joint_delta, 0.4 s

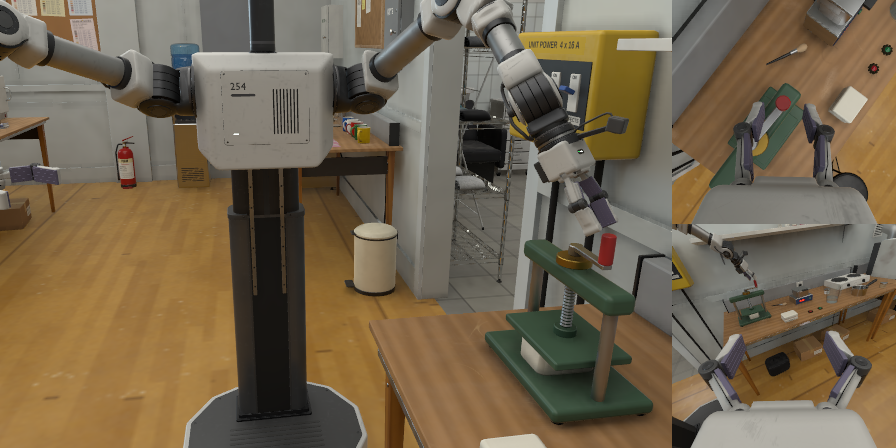R joints 125 43 79 62 -79 48, 631 -365 388, 39 92 -7, 91 -40 -9, 96. L joints 129 20 77 122 25 -117, 736 483 327, 48 33 -81, 57 -82 0, 50. Torso joints 772. Camera 1516 -62 594, -94 16 -30, 16 99 0

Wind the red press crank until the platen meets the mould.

R498498498502500501500 L580472571498532531520
